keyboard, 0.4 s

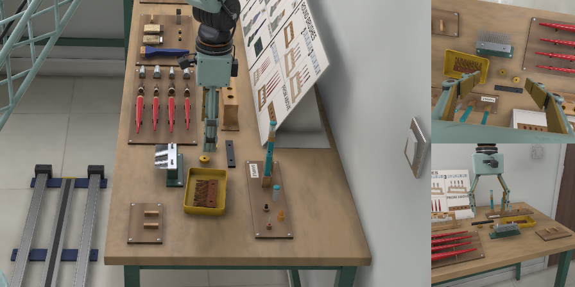R 33 1037 1546, -1 100 -1, -4 1 100, 133. Base. Camera 1136, 3 57 82, 100 -5 0

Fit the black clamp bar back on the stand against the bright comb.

> d54 f43 w30
